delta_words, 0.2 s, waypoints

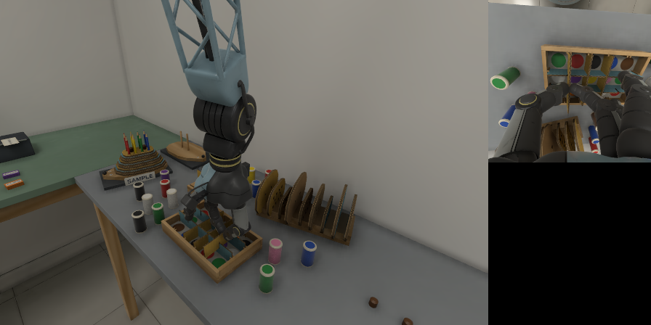R -36 401 451, -3 100 9, -72 -8 69, 0, tips 0 -12 175, 30 95 176, 0 9 177, -30 95 176. Base. Camera 477, 1 45 89, 100 -2 0

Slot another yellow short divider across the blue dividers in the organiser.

R right 2 down 1 near 1 tipnear 1 cw 1 tipleft 1 open 1t500508497i500501500m500488494r500499500 B501500500
